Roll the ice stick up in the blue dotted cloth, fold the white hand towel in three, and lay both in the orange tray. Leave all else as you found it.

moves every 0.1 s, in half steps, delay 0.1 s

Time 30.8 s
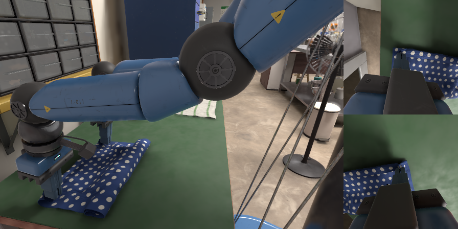C524 R444590390485599503522500598002e531520399 L431589334485599504523500597002e515512313

R503496501 L502496496
R502494499 L502494499
R501492497 L503494501
R502492499 L503490501
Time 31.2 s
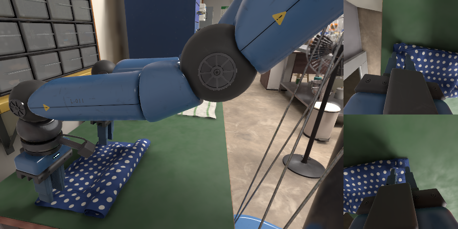C524 R444588390485599504522500597025e531520400 L431588333485599504522500597025e515512313

R503482501 L503474501
R506470501500500500507 L504458502499504498540
R522460507499500498500 L513458508497520499540
R542458513499500496500 L526470514497536499540
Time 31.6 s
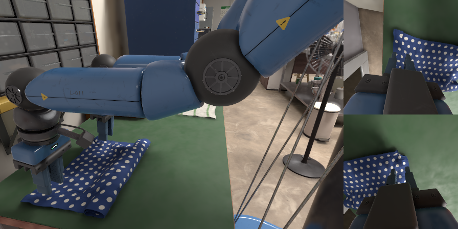C524 R445583391485599503522500597025e533521400 L432582334486599504526500597025e517513313

R563472518499500496500 L537484519495550496540
R574488520499500496500 L542494520495558496540
R579496522498500494500 L545500520495560496540
R582498522498500494500 L545500520495560496531
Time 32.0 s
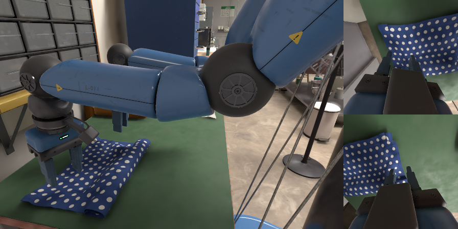C524 R459578395488599503522500597032e543527402 L440579338490599505561502580056e522517313

R582498522500500493500 L543500522495560496500
R581498520500500493500 L542500520493560497500
R579498522498500494500 L542500520493560497500
R579498522498500494500 L545500520495560496500
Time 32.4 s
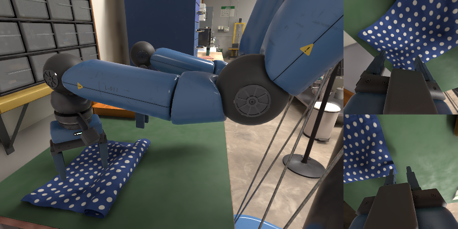C524 R477578400493600502522500597032e558533405 L449579342494600504590503544080e528521314

R579496522498500494500 L545500520495560496500
R579496522498500494500 L542500520495558496500
R578498520500500493500 L538500518495552496500
R573498519500500493500 L532500515496544498500
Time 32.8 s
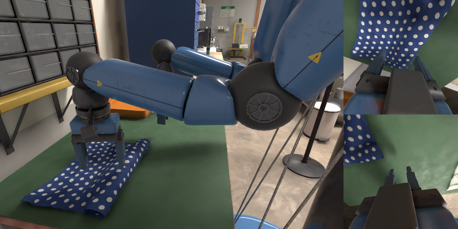C524 R497577405497600501522500598032e576536407 L460579347499600502600501496080e534524316

R556498515 L524500511496534498500
R538498510 L514500507499522498500
R518500505499500498500 L507500503499510498500
hold
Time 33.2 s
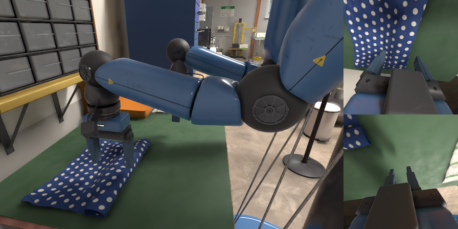C524 R506576408499600500522500597032e584536407 L463579349500600500597500478080e536525316

R500500500
hold
L501500502
L506504513
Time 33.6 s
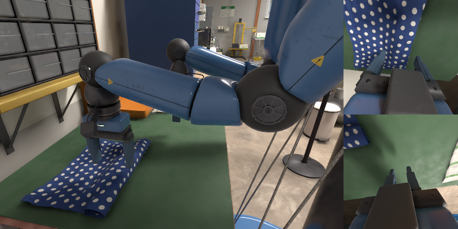C524 R506576408500600500522500597032e584536407 L463579349500600500598500478080e536525317

L512510526
L516522530
L513534527
L509540518
